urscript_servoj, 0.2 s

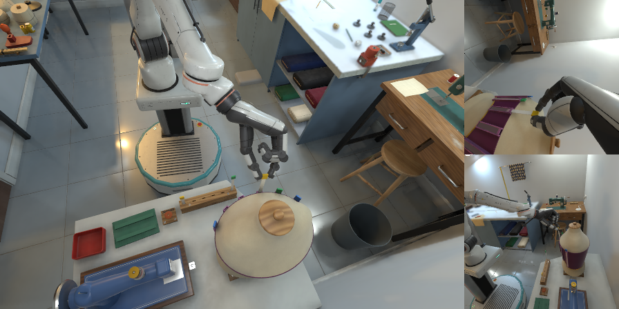R joints -20 12 102 -108 -28 48, 710 306 379, 75 1 -66, 0 100 1, 1, tips 30 53 177, 30 87 178, 9 62 106, -14 57 94, -30 54 89. Torso joints 509. Camera 949 143 881, -52 15 -84, 17 98 7
servoj([-0.3460, 0.2023, 1.7807, -1.8831, -0.4847, 0.8427])
rq_move(254)
set_thumb([0.030, 0.053, 0.177])
set_index([0.030, 0.087, 0.178])
set_middle([0.009, 0.062, 0.106])
set_ring([-0.014, 0.057, 0.094])
set_little([-0.030, 0.054, 0.089])
set_torso([0.509])

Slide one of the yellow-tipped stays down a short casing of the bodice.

servoj([-0.3354, 0.2386, 1.8108, -1.7284, -0.4747, 0.6679])
rq_move(255)
set_thumb([0.030, 0.058, 0.175])
set_index([0.031, 0.082, 0.177])
set_ring([-0.014, 0.057, 0.095])
